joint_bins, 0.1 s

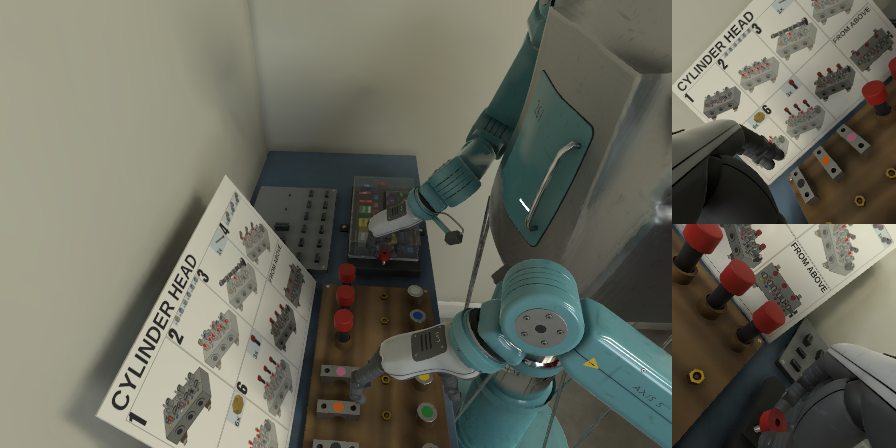R joints 11 17 -61 114 -21 -92 57, 323 -77 50, 0 -17 -99, 100 0 0, 9, tips 15 30 124, 16 64 125, 7 45 63. L joints -20 28 1 144 16 -83 22, 306 274 147, -3 0 -100, -100 0 3, 96, tips 15 12 123, 21 -106 124, 4 -106 125. Torso joints 416. Base. Camera 374 547 647, 6 -76 -64, -100 -8 0

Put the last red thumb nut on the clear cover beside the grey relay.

128 128 128 127 128 129 129 0 128 128 128 128 128 128 128 128 128 128 128 128 128 128 128 128 255 128 128 128 128 128 128 128 128 128 128 128 128 128
